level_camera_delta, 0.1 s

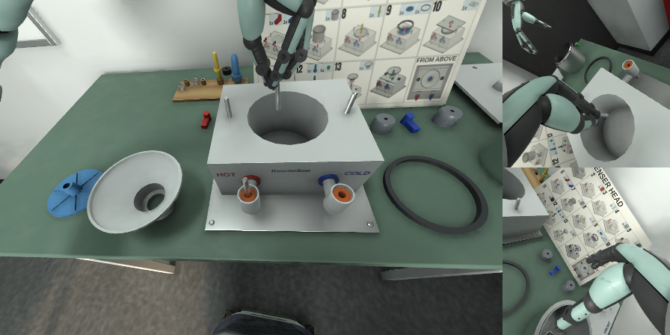R 350 66 167, 0 100 0, -29 0 96, 81, tips 13 -10 103, 18 89 104, 3 90 105. L 18 117 207, -1 100 1, -99 -1 15, 0, tips 12 -35 104, 20 -39 104, 5 -42 105. Base. Camera 286, -6 83 56, 100 7 0

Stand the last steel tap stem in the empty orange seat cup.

R500500500500500500500t500500500i500500500m500500500 L530502454499517500500t501498499i500500500m500501500 B500500500
